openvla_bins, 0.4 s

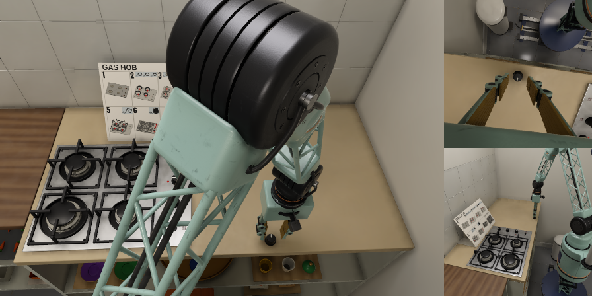R 158 257 1001, -3 61 79, -100 2 -6, 54. Camera 1005, 3 -61 -79

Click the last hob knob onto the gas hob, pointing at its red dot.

128 135 138 128 128 128 78
